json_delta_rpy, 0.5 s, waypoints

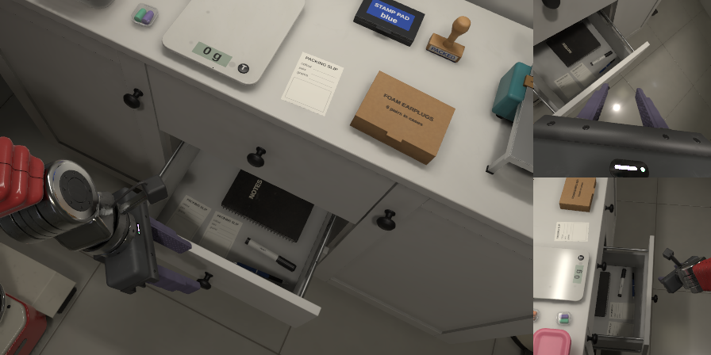R 636 325 668, 46 17 -87, 64 -74 19, 60. Camera 747 203 1367, -8 42 -90, 90 43 12

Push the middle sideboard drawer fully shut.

{"arm": {"position": {"x": 18.7, "y": -28.3, "z": -102.2}, "rotation": {"roll": 12.3, "pitch": -0.8, "yaw": 31.7}}}
